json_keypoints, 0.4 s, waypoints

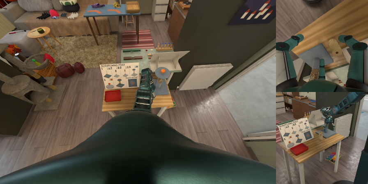R 519 -124 192, 0 1 -100, 85 53 0, 106, tips 0 -65 153, 51 30 153, -51 30 153. Base. Camera 97 -4 971, 50 -2 -87, -4 -100 0
{"arm": {"points": [519.6, -125.5, 311.7, 466.0, -157.6, 191.5, 572.9, -91.4, 191.9], "thumb": [0.0, -64.8, 152.9], "index": [51.4, 29.7, 152.8], "middle": [-51.3, 29.6, 152.8]}, "base": [0.0, 0.0, 0.000]}

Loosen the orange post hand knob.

{"arm": {"points": [546.0, -169.3, 386.7, 519.5, -208.7, 266.6, 571.7, -128.9, 266.8], "thumb": [0.0, -51.4, 152.8], "index": [35.5, 20.3, 152.8], "middle": [-35.9, 20.5, 152.8]}}
